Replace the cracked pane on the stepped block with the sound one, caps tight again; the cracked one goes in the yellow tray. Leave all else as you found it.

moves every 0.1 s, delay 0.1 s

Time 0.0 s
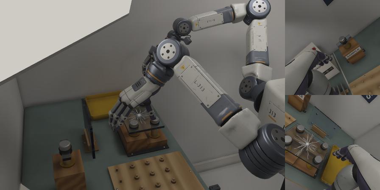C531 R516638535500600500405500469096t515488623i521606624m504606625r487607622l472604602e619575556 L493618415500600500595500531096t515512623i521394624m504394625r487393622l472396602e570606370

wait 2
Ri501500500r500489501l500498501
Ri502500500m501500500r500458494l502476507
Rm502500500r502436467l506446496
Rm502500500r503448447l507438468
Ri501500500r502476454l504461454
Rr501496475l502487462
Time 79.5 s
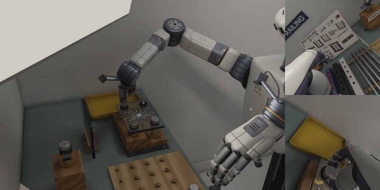C531 R478666518500600500464500593026t515525624i524566625m506567625r491540560l479539555e533597560 L552614364500600500595500530096t515512623i521394624m504394625r487393622l472396602e630612329

R500500499500437500500r499500497l500501498e530517552
R500500500500437500500r499501498l500501498
R500499500500437500500
R500499500500438500500e537522543
R500499500499442500500r500501499l500501499
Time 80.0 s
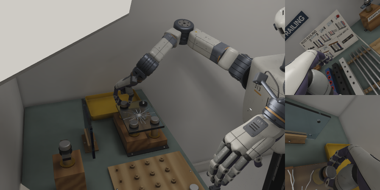C531 R478666518500600501401500516026t516525624i524566625m505567625r490541557l479540552e549607583 L552614364500600500595500531096t515512623i521394624m504394625r487393622l472396602e630612329

R500499500499447500500
R500500500499450500500
R500499500500453500500r500501499l500501499
R500499500500454500500
R500499500500455500500
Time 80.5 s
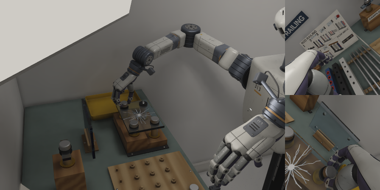C531 R478666518501600501421501439026t516525624i524566625m505567625r490542556l478542551e556613590 L552614364500600500595500531096t515512623i521394624m504394625r487393622l472396602e630612329

R500499500500455500500e488509493
R500499500500453500500e481514488
R500500500500447500500t499517495m501493498r500501500
R500500500500441500500
R500499500500437500500
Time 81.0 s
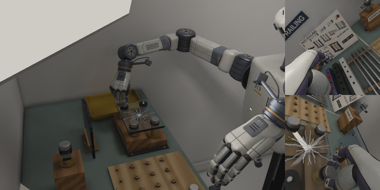C531 R478666518500600501491501400026t516526624i524566625m506567625r490543556l478542551e547618583 L552614364500600500595500531096t515512623i521394624m504394625r487393622l472396602e630612329

R500500500500436500500
R500500499500435499500
R500500499501436499500e461495444
R500500499501436500500
R500499499502437500500e475486449
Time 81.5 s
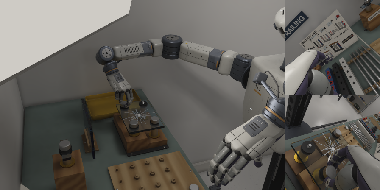C531 R478666518500600499581500442026t515526624i525566625m507567626r490543556l478542551e529618561 L552614364500600500595500531096t515512623i521394624m504394625r487393622l472396602e630612329

R500500499502444500500e483476456
R500499500502452500500e490466463
R500498500502460500500e495469471
R500496500502474500500
R500495500502488500500e500488491
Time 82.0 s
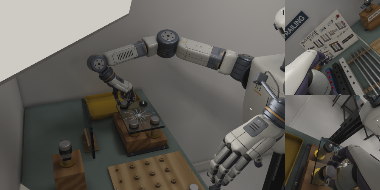C531 R478666517500600499599500513026t515526624i525566625m507567626r490543556l478542551e525607545 L552614364500600500595500531096t515512623i521394624m504394625r487393622l472396602e630612329

Re500493496
R500497501t502516496m499491497
hold
hold
hold
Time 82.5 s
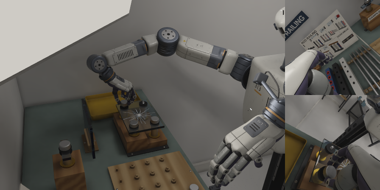C531 R478665517500600500599500515026t515526624i525566625m506567626r490543556l478542551e525605544 L552614364500600500595500531096t515512623i521394624m504394625r487393622l472396602e630612329

hold
R500491500e502491497
R501482498500503500500e503484495
R506480491500516500500e505488504
R513485483500532500500e507496518
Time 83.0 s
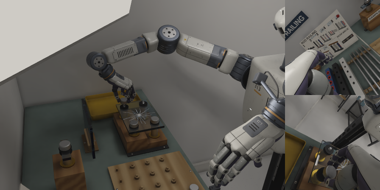C531 R479660516500600500600500508026t515526624i524566625m506567626r490543556l478542551e526601544 L552614364500600500595500531096t515512623i521394624m504394625r487393622l472396602e630612329

R519493476500547500500e512504535
R522497472499556500500e516509547
R524499470499559500500e522513554
R524498469499560500500e527512554
R524498468499561500500e532505550
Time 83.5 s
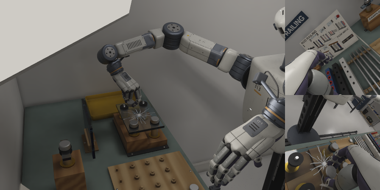C531 R489658503500600501570501428026t515526624i524566625m506567626r490543556l478542551e534605564 L552614364500600500595500530096t515512623i521394624m504394625r487393622l472396602e630612329

R524498468499560500500e533499543
R522499470499555501500e531495535
R520499472499551501500e526491525
R518499475499546501500e520487516
R516499478499540501500e515483508
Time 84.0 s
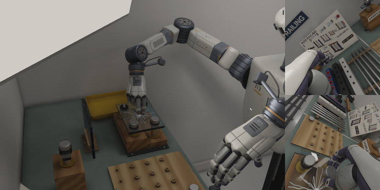C531 R499658490500600501488501401026t515526624i524566625m506567626r490543556l478542551e547601579 L552614364500600500595500531096t515512623i521394624m504394625r487393622l472396602e630612329

R515499481499536500500e510479500
R514499482499534500500e505478494
R518499476499532500500e498480488
R523499469500530500500e488484479
R530499460500524500500e478490469
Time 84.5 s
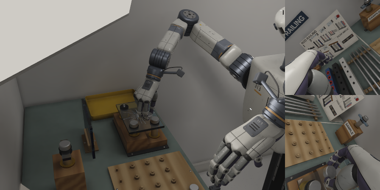C531 R507658479500600501438501421026t515526624i524566625m506567626r490543556l478542551e548592575 L552614364500600500595500531096t515512623i521394624m504394625r487393622l472396602e630612329

R534499453499518500500e474486459
R537499449499514500500
R537499449499513500500
R537500449500512500500
R537503449500512500500t503516496i498491498e486475425
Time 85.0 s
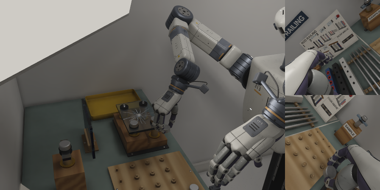C531 R525657456500600500421500439026t515526624i524566625m506567626r490543556l478542551e536583550 L552614364500600500595500531096t515512623i521394624m504394625r487393622l472396602e630612329

R535513452500513500500e489482421
R532526457499514500500e490494419
R525541467499514499500e488511426
R517552477499514499500e484528437
R509554487500512500500e480544454
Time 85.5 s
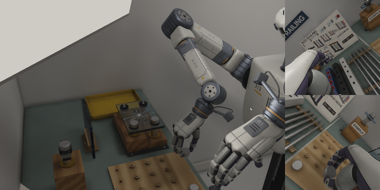C531 R538672437500600500409500458026t517526624i524567626m506567626r490543556l478542551e530582514 L552614364500600500595500531096t515512623i521394624m504394625r487393622l472396602e630612329

R506550492500510500500t500516496i498490497e480551468
R504539495500507500500e484548480
R503529497e490536488
R502520498e493525495
R501516500t501514496i499492498m500493497e496520497
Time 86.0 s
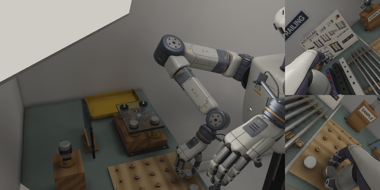C531 R540690435500600500405500467026t516525624i524566625m506567626r490543556l478542551e524602504 L552614364500600500595500531096t515512623i521394624m504394625r487393622l472396602e630612329

R501510500500501500500t500506499i499497499m500497499e496514500
Rt500499500i500501500m500501500
R500500500t500497500i500503500m500503500
Rt500496500i500505500m500505500
Rt500493500i500509500m500509500r500499504l500498503
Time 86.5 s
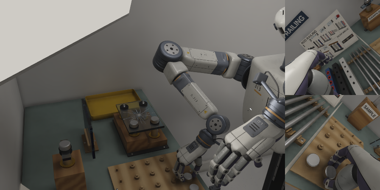C531 R541692435500600500405500468032t515522624i524569625m506569626r490543556l478542551e523606504 L552614364500600500595500531096t515512623i521394624m504394625r487393622l472396602e630612329

Rt500495500i500507500m500507500
Rt500497500i500504500r500498507l501498506
Rm501501500l501500504
Rr500500503l501500503
Rr500500502l500500502
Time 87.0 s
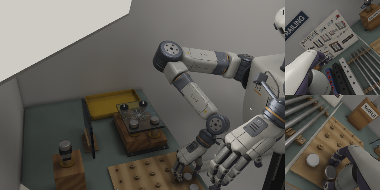C531 R541692435500600500405500468044t515517624i524576625m507576626r490541564l479540557e523606504 L552614364500600500595500531096t515512623i521394624m504394625r487393622l472396602e630612329

Rr500500502
Rl500500502
hold
R500497500t500499500i500501500m500501500r500499501
R499490500l500499501
R499479501500503500500
R497468503500510500500
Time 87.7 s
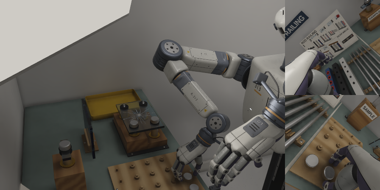C531 R540688435500600500405500469045t515517624i524577625m507577626r490540566l478539560e523604505 L552614364500600500595500531096t515512623i521394624m504394625r487393622l472396602e630612329

R495459505500520500500e507476501
R492451507500529500500l501500500e510472498
R489449510500536500500e511472497
R483451516500541500500e509476502
R475459523501544500500e506482507
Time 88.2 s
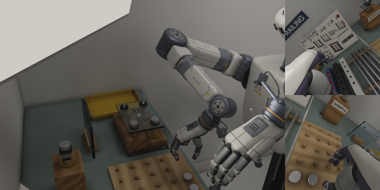C531 R536667439500600500401500517045t515517624i524577625m507577626r490540566l479539560e527592506 L552614364500600500595500531096t515512623i521394624m504394625r487393622l472396602e630612329

R467472531501544500500e504486513
R462485536501542500500e508479516
R459495539501540500500e513472515
R458498539500539501500e513474513
R459500539500538501500e505489515
